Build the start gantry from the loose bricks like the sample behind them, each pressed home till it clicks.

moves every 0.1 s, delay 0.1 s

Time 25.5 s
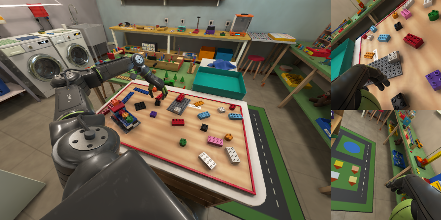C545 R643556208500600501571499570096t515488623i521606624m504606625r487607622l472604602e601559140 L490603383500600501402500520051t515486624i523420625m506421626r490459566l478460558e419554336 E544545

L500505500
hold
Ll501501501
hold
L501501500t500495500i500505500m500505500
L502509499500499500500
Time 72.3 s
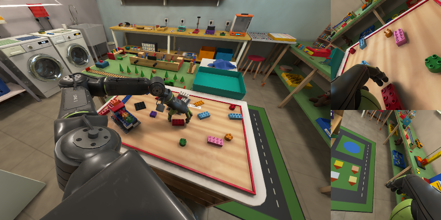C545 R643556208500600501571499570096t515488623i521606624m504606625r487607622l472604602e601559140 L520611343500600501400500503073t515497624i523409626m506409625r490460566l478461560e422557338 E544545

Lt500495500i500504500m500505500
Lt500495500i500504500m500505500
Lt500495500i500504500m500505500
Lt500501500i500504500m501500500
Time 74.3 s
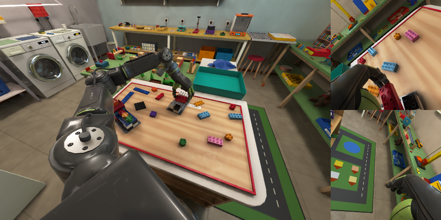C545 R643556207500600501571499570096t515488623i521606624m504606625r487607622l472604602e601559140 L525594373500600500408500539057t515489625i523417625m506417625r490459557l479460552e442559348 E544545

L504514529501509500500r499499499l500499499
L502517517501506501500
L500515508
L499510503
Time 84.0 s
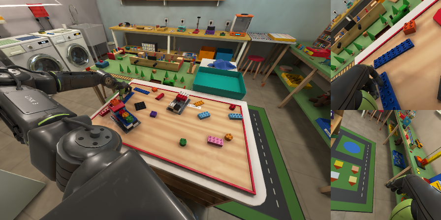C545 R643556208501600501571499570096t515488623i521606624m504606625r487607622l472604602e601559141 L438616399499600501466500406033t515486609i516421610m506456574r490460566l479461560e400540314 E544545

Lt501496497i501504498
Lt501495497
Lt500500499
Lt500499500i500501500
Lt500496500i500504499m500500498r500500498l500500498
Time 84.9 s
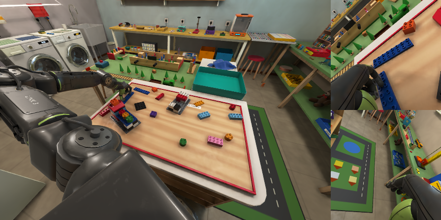C545 R643556208501600501571499570096t515488623i521606624m504606625r487607622l472604602e601559141 L438616399499600500466500406030t516484608i516422609m506456571r490460563l479461557e400540314 E544545

L502493500m500500497l501500498
L507485499m500500497r500500497l500500498
L523477495501502500500
L542474491500504500500m500500497r500499497l500500498
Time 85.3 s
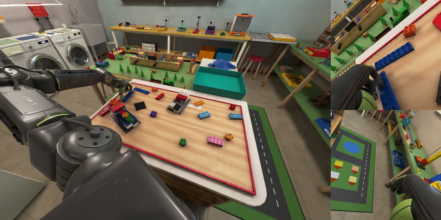C545 R643556208501600501571499570096t515488623i521606624m504606625r487607622l472604602e602559140 L441612399499600500466500406030t516484608i516423608m506456568r490460560l479460554e400540313 E544545

L556476487500504500500
L564480486500504500500m501500497r500499498l500499498e508512516
L567484486500505500500
L567485486500505500500
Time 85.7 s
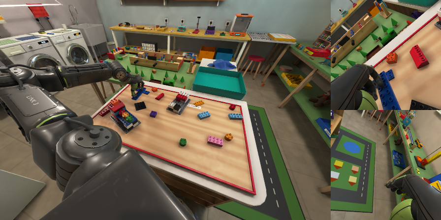C545 R643556208501600501571499570096t515488623i521606624m504606625r487607622l472604602e601559141 L465603393499600501460500408030t516484608i516423608m506456564r490459557l479460552e401541317 E544545

L566488485499505500500m500499499r499499499l500499499
L566489485499505500500
L564492486500505500500
L560494487500505499500
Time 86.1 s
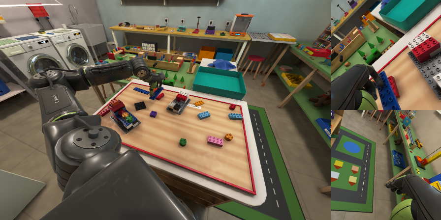C545 R643556208501600501571499570096t515488623i521606624m504606625r487607622l472604602e601558140 L493598386499600500453499412030t516484608i516423608m507455563r490458556l478459551e411550330 E544545

L552497488500504499500
L543501490500504500500
L532506493
L522510495500502500500
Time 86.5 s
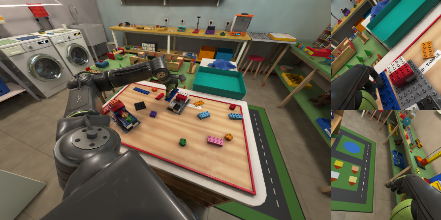C545 R643556208500600501571499570096t515488623i521606624m504606625r487607622l472604602e601559140 L514597381499600500448499415030t516484608i516423608m507455563r490458556l478459551e427558341 E544545

L511511497
L503509499
hold
hold
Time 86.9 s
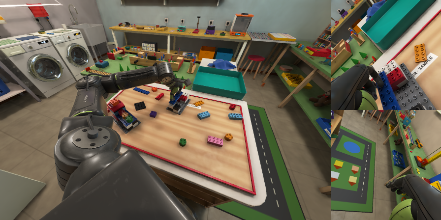C545 R643556208500600501571499570096t515488623i521606624m504606625r487607622l472604602e601559140 L519602380499600500447499415030t516484608i516423608m507455563r490458556l478459551e431561343 E544545

L499500500
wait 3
L499499500
L498499500
hold
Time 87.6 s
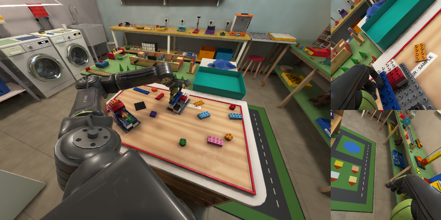C545 R643556208500600501571499570096t515488623i521606624m504606625r487607622l472604602e601559140 L519602380499600500447499415030t516484608i516423608m507455563r490458556l478459551e431561343 E544545

hold
hold
L501502500500501500500
L502505500499502500500
L501505500
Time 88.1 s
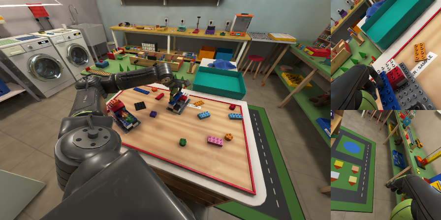C545 R643556208500600501571499570096t515488623i521606624m504606625r487607622l472604602e601559140 L519603380499600500446499416030t516484608i516423608m507455563r490458556l478459551e431561343 E544545

L500503501
L499504500
L499506500
L499505500
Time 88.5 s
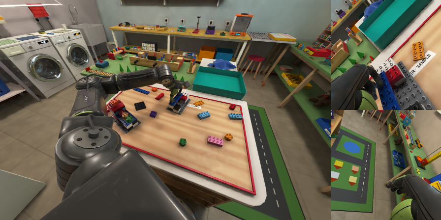C545 R643556208500600501571499570096t515488623i521606624m504606625r487607622l472604602e601559140 L519604380499600499445499416030t515484608i516422608m507455563r490458556l478459551e431562343 E544545

Le499497500
hold
hold
L499503500t501494499i501505499r500499500
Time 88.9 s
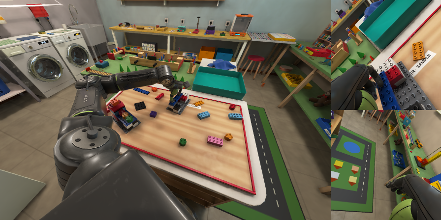C545 R643556208500600501571499570096t515488623i521606624m504606625r487607622l472604602e601559141 L519605381499600499445499416030t516484608i516422608m507455563r490458556l478459551e431561343 E544545

L499501500t500498500i500502500
L499504499t500501501i500499500r500501500
L499507499t499502503i499498502r500501500
L498513498501500500500
L497519498
L496521499495500504500t499503502
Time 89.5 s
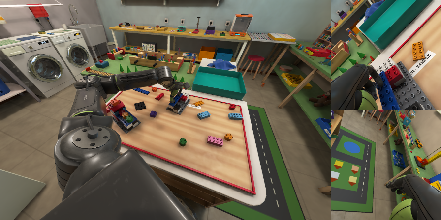C545 R643556208500600501571499570096t515488623i521606624m504606625r487607622l472604602e601559141 L519605381500600501445501416030t515484608i516421609m507455563r490458556l478459551e431561344 E544545

L496522500491500507500i500499500
L496522500495500504500t500505503i500499502
L496521498500500501500t498505504i499498504
L496521497501501501500
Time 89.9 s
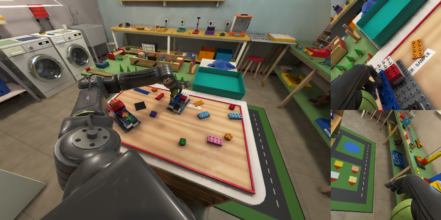C545 R643556208501600501571499570096t515488623i521606624m504606625r487607622l472604602e601559142 L519606381498600496446496416031t516484608i516422607m507455563r490458556l478459551e433562345 E544545

Lt498505504i499497504
Lt498506505i499496504
Lt498507505
L496520498t498508505i499496504
L497510499500501500500
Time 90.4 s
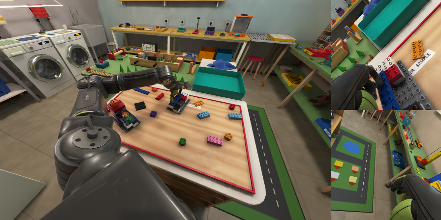C545 R643556208500600501571499570096t515488623i521606624m504606625r487607622l472604602e601558142 L519605381498600498446497416030t516483609i516421609m507455563r490458556l478459551e432562345 E544545

L499499500501501499500t498509504i499495504
L499491501t498510503
L496485502500498499500t498509501
L484479509500487499500t500502498i500499501m499501511r500501510l501502508
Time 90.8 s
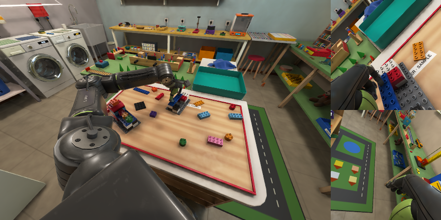C545 R643556208500600501571499570096t515488623i521606624m504606625r487607622l472604602e601558140 L519603380499600499446498416040t514491613i515417613m507455563r490458556l478459551e431561343 E544545

L469478518501475500500t501494499i501505500r500501509
L457485526501467500500t502495497i501503498r500501508l501502507
L451493531500463500500t501494499i501504499m500500502r500500502l500500502
L449499532500462500500t501492499i501506499m500500497r500500498l500500499
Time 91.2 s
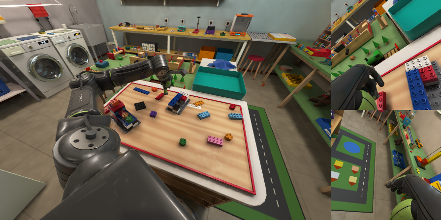C545 R643556208500600501571499570096t515488623i521606624m504606625r487607622l472604602e601559141 L505596389500600499482499402034t515487611i516420612m506456574r490460566l479461559e428558342 E544545

L449501532500461501500t500500499i499499499m500500501r500500501l500500501
L449503532500461501500i499497499r500500501
L450505531501462501500
L452507530501463501500e507501504
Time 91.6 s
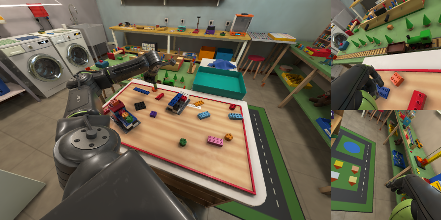C545 R643556207500600501571499570096t515488623i521606624m504606625r487607622l472604602e601559140 L482596403500600499539499408032t515486610i515420611m506456574r490460566l479461560e427558341 E544545

L456508528500465501500e511501506
L462510525500470501500
L469512520500475501500
L477514514500481501500
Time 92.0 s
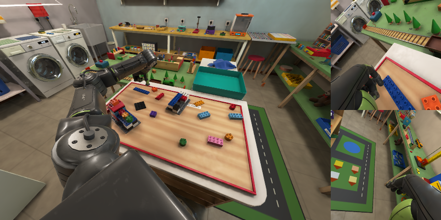C545 R643555207500600501571499570096t515488623i521606624m504606625r487607622l472604602e601558140 L464600415500600499578499437034t515487610i515419611m506456575r490460566l479461560e431559343 E544545

L485515509501487501500
L492513504501493501500
L498508501
L500503500500500500500
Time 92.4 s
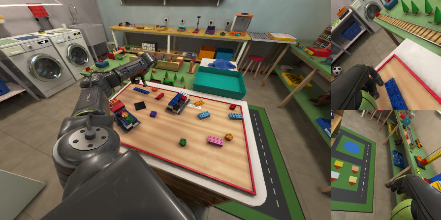C545 R643555207500600501571499570096t515488623i521606624m504606625r487607622l472604602e601558140 L459606418499600500587501451034t515487610i515419611m506456575r490460566l479461560e435561345 E544545

hold
hold
hold
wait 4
L501504498
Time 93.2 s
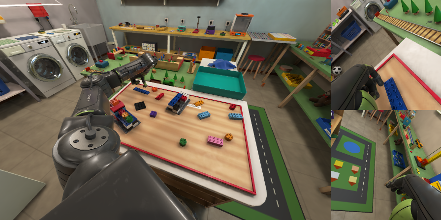C545 R643555207500600501571499570096t515488623i521606624m504606625r487607622l472604602e601558140 L459607418499600500587500451034t515487610i515419611m506456575r490460566l479461560e435561345 E544545

L501509497
L501515498
L500519499
L500517500
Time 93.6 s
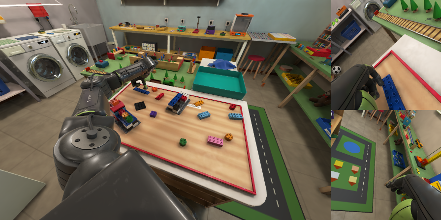C545 R643555207500600501571499570096t515488623i521606624m504606625r487607622l472604602e601558140 L459612418499600500587501451034t515487610i515419611m506456575r490460566l479461560e435562345 E544545

L500512500
L501506499
hold
L500503500
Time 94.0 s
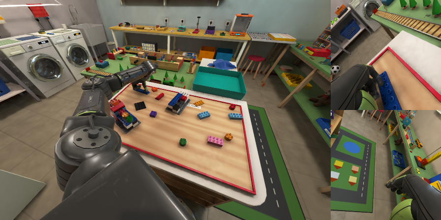C545 R643556208500600501571499570096t515488623i521606624m504606625r487607622l472604602e601558141 L459615418500600500587500451033t515486609i515419611m506456575r490460566l479461560e435564345 E544545

Lt500502501
Lt501496498i501505497
Lt501495498
Lt501495498
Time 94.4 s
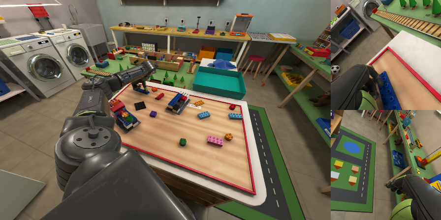C545 R643556208500600501571499570096t515488623i521606624m504606625r487607622l472604602e601558141 L459616418500600500587500451030t515485608i516422609m506456575r490460566l479461560e435564345 E544545

Lt500501500i500499500
Lt500498500i500503500m500500499r500500499l500500499
Lt501495500i501506499m500500497r500500497l501500497
Lt500493500i501507499
Lt500493499m500500497r500500497l501499497
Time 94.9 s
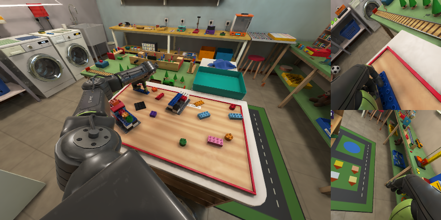C545 R643555207500600501571499570096t515488623i521606624m504606625r487607622l472604602e601558140 L459616418499600500587500451030t516484608i516422609m506456573r490460564l479461558e435564344 E544545

L500499499i501507498m501500497r500500497l501500497
L501493499500501500500m501500497
L505485497500504500500m500500497r500500497l500500498
L519477488500514500500
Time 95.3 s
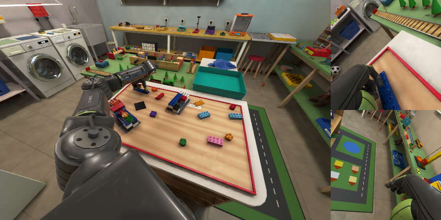C545 R643555207500600501571499570096t515488623i521606624m504606625r487607622l472604602e601558140 L460614417499600500587500450029t516484608i516422609m507456569r490460561l480461555e435564344 E544545

L534473479500524500500m500500497r500499497l500500498
L545475471500532500500
L551480467500536500500m500500497r500499498l500499498
L554484466500537500500
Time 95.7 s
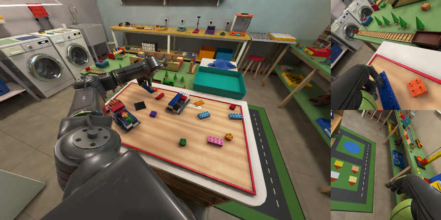C545 R643555208500600501571499570096t515488623i521606624m504606625r487607622l472604602e601558140 L475604408499600500561501421029t516484608i516422609m506456566r490459558l479461553e430561343 E544545

L556486466499538499500m500499498r500499498e499495500
L556487466499538499500e503496502
L555489466500538500500m500499498r499499499l500499499e507498504
L554492467500536500500e512502506
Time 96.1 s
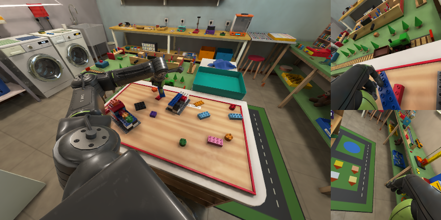C545 R643556208500600501571499570096t515488623i521606624m504606625r487607622l472604602e601559140 L499599393499600500509500400030t516484608i516422609m506455564r490458556l479460551e429559342 E544545

L550493470499534499500
L543497474499530499500
L536501478500525499500
L527506483500519499500
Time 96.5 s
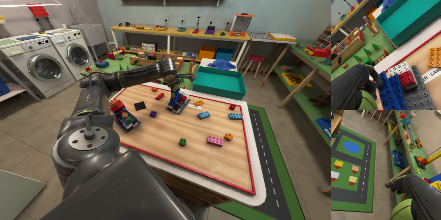C545 R643556208500600501571499570096t515488623i521606624m504606625r487607622l472604602e601559140 L519597380499600500462500408030t516484608i516422609m506455562r490458556l478459551e435561345 E544545

L518511489499513499500
L508511495499507500500
L502509498
hold
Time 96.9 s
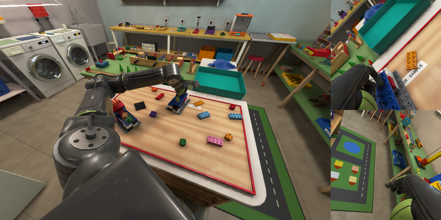C545 R643556208500600501571499570096t515488623i521606624m504606625r487607622l472604602e601559140 L526601376499600500447499415030t516484608i516422609m506455562r490458556l478459551e438563346 E544545

L500501500500500499500
hold
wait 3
L498500500
hold
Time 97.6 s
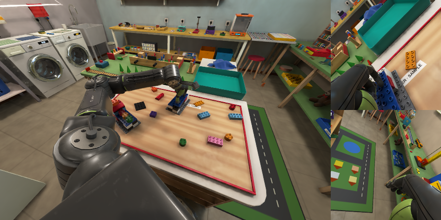C545 R643556208500600501571499570096t515488623i521606624m504606625r487607622l472604602e601559140 L526602376500600500447500415030t516484608i516422609m506455562r490458556l478459551e437563346 E544545

hold
hold
L498501500500502500500
L496502499500504499500
L497502499500504499500
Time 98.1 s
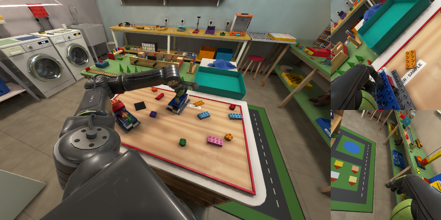C545 R643556208500600501571499570096t515488623i521606624m504606625r487607622l472604602e601559140 L526602376500600500446500416030t516484608i516422609m506455562r490458556l478459551e437563345 E544545

hold
hold
hold
L500501500
hold
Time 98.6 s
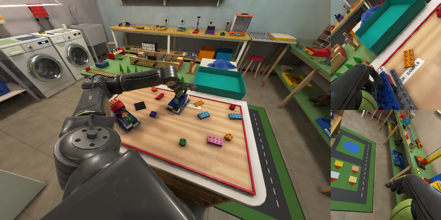C545 R643556208500600501571499570096t515488623i521606624m504606625r487607622l472604602e601559140 L525603375500600500443500418030t516484608i516422609m506455562r490458556l478459551e435563345 E544545

L499502500
hold
L499501500
L498501501
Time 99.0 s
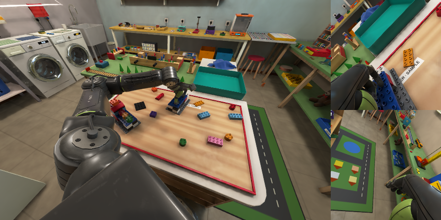C545 R643556208500600501571499570096t515488623i521606624m504606625r487607622l472604602e601559140 L525604375500600500443500418030t516484608i516422609m506455562r490458556l478459551e435563345 E544545

L498504501
L499506500
L499506500
hold
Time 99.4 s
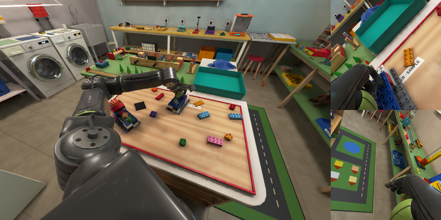C545 R643556208500600501571499570096t515488623i521606624m504606625r487607622l472604602e601559141 L525605376501600500443501418030t516484607i516422608m506455562r490458556l478459551e435563345 E544545

hold
L499503500t500496500i500503500
L499502500t500499500i500500501
L499504500499500501500t500502502i500499503
L499508499i500499502
L497514498501499500500
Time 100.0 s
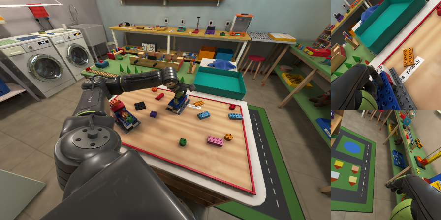C545 R643556208500600501571499570096t515488623i521606624m504606625r487607622l472604602e601559141 L525605376500600500443500418030t516484608i516422609m506455562r490458556l478459551e435563345 E544545

L496520498
L496521499496500504500
L497522500491500507500t499503503i499499502
L497522500494500504500
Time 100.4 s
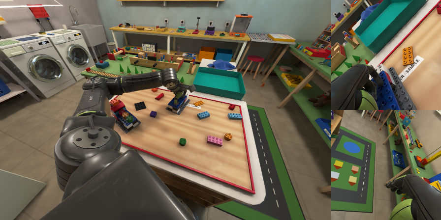C545 R643556208500600501571499570096t515488623i521606624m504606625r487607622l472604602e601559142 L525606377499600498444498417031t516484607i516421608m506455562r490458556l478459551e435564346 E544545

L496522498500500501500i499498505
L495522497501501501500t499502502
Lt499502503i499496505
Li499496505
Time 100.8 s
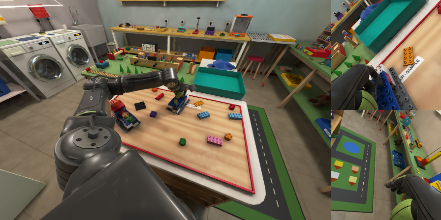C545 R643556208500600501571499570096t515488623i521606624m504606625r487607622l472604602e601559142 L525606377500600499444499417031t516484608i516422609m506455562r490458556l478459551e436564346 E544545

Lt498503503
L496521498498500502500i499495505
L497511499499500501500t498504503
L498499500500501500500i499495505
L499491500t498505502i499494505
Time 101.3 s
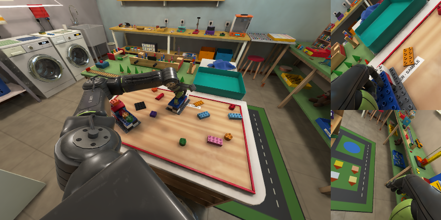C545 R643556208500600501571499570096t515488623i521606624m504606625r487607622l472604602e601558141 L525605376500600499444500417030t515484610i516422611m506455562r490458556l478459551e435564346 E544545

L503485501500502500500i499495503
L520480504500509500500t500501499i500499499m500500501r500500501l500500501
L538481508500517500500t501499498i501503496m500501505r500500503l500501503e532500512
L549489512501522500500m500502507r500501504l501503504
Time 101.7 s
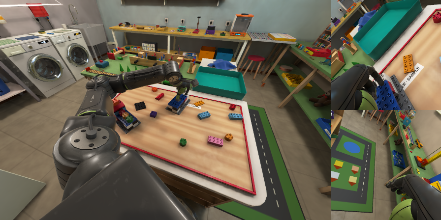C545 R643556207501600501571499570096t515488623i521606624m504606625r487607622l472604602e601559140 L531599377500600499436499423037t514488611i515417614m506455563r490458557l478459551e439563346 E544545

L552497514501523500500m500502508r500502507l501502505
L546507512500520500500m500500506r500501505
L537513509500516500500m500499505r500500504l501500503
L523518506501511499500r500500502
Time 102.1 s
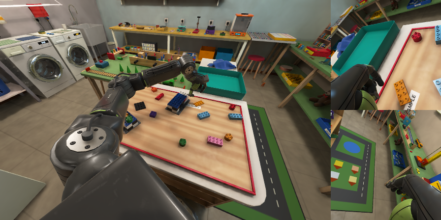C545 R643556207500600501571499570096t515488623i521606624m504606625r487607622l472604602e601559140 L551599382499600499416499446034t515487610i515420611m506457572r490460563l478461557e457565350 E544545

L511519503501507499500r500500502l500500502
L503516501500504499500
L500510500
L499504500
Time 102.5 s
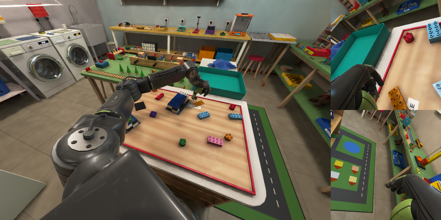C545 R643556207500600501571499570096t515488623i521606624m504606625r487607622l472604602e601559140 L556606383500600500411499455034t515487610i515420611m506456574r490460565l478461559e463569350 E544545

L499501500501500500500
hold
hold
L499504500
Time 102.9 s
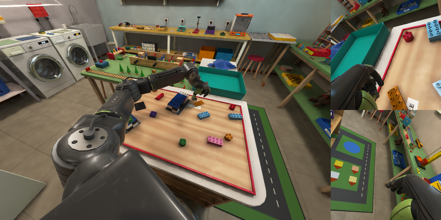C545 R643556207500600501571499570096t515488623i521606624m504606625r487607622l472604602e601559140 L556607383500600501411500455034t515487610i515420611m506456574r490460566l478461559e463569350 E544545

L499509500
L499515500
L499518500
L499517499
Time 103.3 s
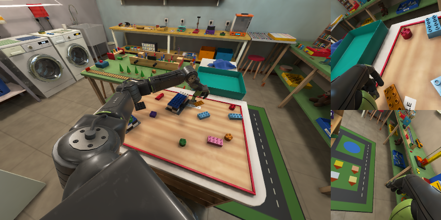C545 R643556207500600501571499570096t515488623i521606624m504606625r487607622l472604602e601559140 L556612383500600500411500455034t515487610i515420611m506456574r490460566l478461559e463571350 E544545

L499512499
L499506500
hold
hold
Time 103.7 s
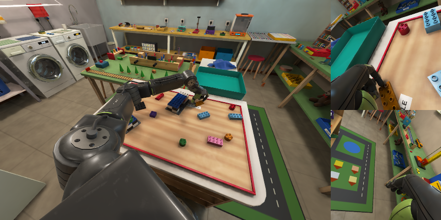C545 R643556208500600501571499570096t515488623i521606624m504606625r487607622l472604602e601559140 L556616383500600501411500455034t515487609i516420611m506456574r490460566l478461559e463573349 E544545

hold
Lt501495497i500504497
hold
Lt501495498i501504498
Lt500499500i500501500
Lt500497500i500504500m500500498r500500499l501499499
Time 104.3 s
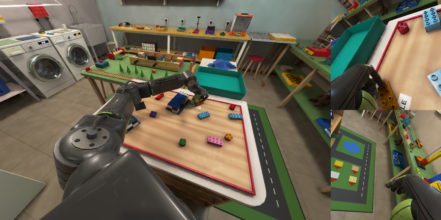C545 R643556208500600501571499570096t515488623i521606624m504606625r487607622l472604602e601559140 L556617383500600501411500455030t516484607i516422608m506456574r490460566l478461559e463573349 E544545

Lt500494499i501507499m500500497r500500497l501499497
Lt500493499m500500497
Lm500500497r500500497
L499498500m500500497r500500497l501500498
L499492500500501500500m500500497l500500498
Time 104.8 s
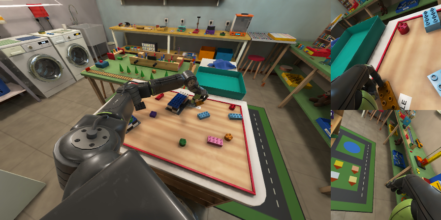C545 R643556208500600501571499570096t515488623i521606624m504606625r487607622l472604602e601559140 L556617383500600501411500455030t516484608i516422608m506456570r490460562l479460556e463573349 E544545

L498483501500505500500m500500497r500500497l500500498
L493469503500514500500t501493499m500500497l500499498
L486459506500524500500m500500497r500499497l500499498
L477463512500532500500
